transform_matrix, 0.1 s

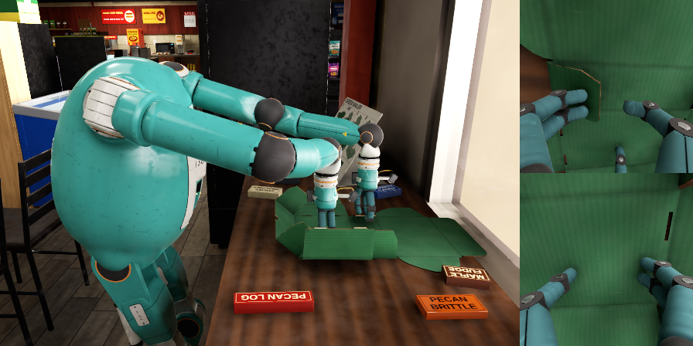R 469 -59 18, 1 -1 -100, -1 -100 0, 85, tips 0 -50 145, 12 54 146, -12 51 146. L 597 27 31, 0 -10 -99, 0 -99 10, 43, tips 0 29 129, 12 -31 132, -12 -31 131. Base. Camera 323 -1041 527, -2 95 -32, 100 2 -1
right matrix: 1.000 -0.010 0.009 0.469 -0.010 -1.000 -0.005 -0.059 0.009 0.005 -1.000 0.018; gripper: 0.085; thumb: 0.000 -0.050 0.145; index: 0.012 0.054 0.146; middle: -0.012 0.051 0.146
left matrix: 1.000 -0.001 -0.002 0.597 -0.001 -0.995 -0.101 0.027 -0.001 0.101 -0.995 0.031; gripper: 0.043; thumb: 0.000 0.029 0.129; index: 0.012 -0.031 0.132; middle: -0.012 -0.031 0.131
base: 0.000 0.000 0.000

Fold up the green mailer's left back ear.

right matrix: 1.000 -0.007 0.000 0.467 -0.007 -1.000 -0.011 -0.062 0.000 0.011 -1.000 -0.001; gripper: 0.070; thumb: 0.000 -0.046 0.146; index: 0.012 0.049 0.147; middle: -0.012 0.047 0.147
left matrix: 1.000 -0.001 -0.001 0.598 -0.001 -0.995 -0.102 0.017 -0.001 0.102 -0.995 0.014; gripper: 0.041; thumb: 0.000 0.029 0.130; index: 0.012 -0.030 0.131; middle: -0.012 -0.029 0.131
